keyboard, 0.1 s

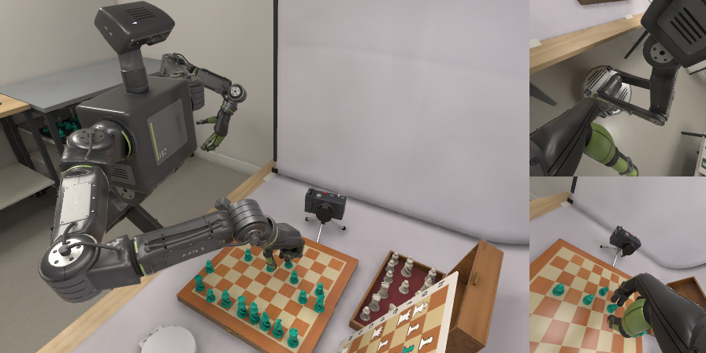R 26 600 558, 0 100 0, 72 -1 70, 22, tips 15 28 125, 24 65 126, 7 66 125, -10 40 66, -21 39 60. L -266 598 1235, -87 48 10, -24 -60 76, 96, tips 15 12 123, 21 -106 124, 4 -106 125, -13 -107 122, -28 -104 102. Base. Camera 1453, -1 55 84, 100 1 0

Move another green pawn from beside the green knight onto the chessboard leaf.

R> d14 f2 s14 e3 x1
